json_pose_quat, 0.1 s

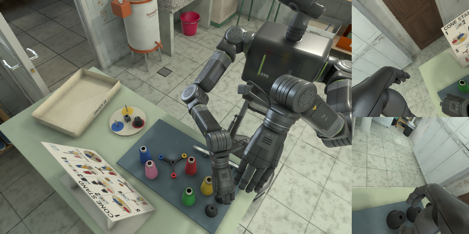R 576 37 87, 0 -1 -100, 71 71 -1, 46, tips 15 16 124, 24 77 125, 7 78 125, -10 40 66, -22 39 59. L 603 74 380, 0 0 -100, -100 0 0, 96, tips 15 12 123, 21 -106 124, 4 -106 125, -13 -107 122, -28 -104 102. Camera 938 78 941, -51 -36 -78, -56 83 -1
{"right": {"position": [0.576, 0.037, 0.087], "rotation": [0.001, 0.383, 0.924, -0.003], "gripper": 0.046, "thumb": [0.015, 0.016, 0.124], "index": [0.024, 0.077, 0.125], "middle": [0.007, 0.078, 0.125], "ring": [-0.010, 0.040, 0.066], "little": [-0.022, 0.039, 0.059]}, "left": {"position": [0.603, 0.074, 0.380], "rotation": [0.001, 0.708, -0.706, -0.002], "gripper": 0.096, "thumb": [0.015, 0.012, 0.123], "index": [0.021, -0.106, 0.124], "middle": [0.004, -0.106, 0.125], "ring": [-0.013, -0.107, 0.122], "little": [-0.028, -0.104, 0.102]}}

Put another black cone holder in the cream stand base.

{"right": {"position": [0.576, 0.038, 0.071], "rotation": [0.002, 0.384, 0.923, -0.001], "thumb": [0.015, 0.017, 0.124], "middle": [0.007, 0.077, 0.125], "little": [-0.021, 0.039, 0.059]}, "left": {"position": [0.603, 0.073, 0.380]}}
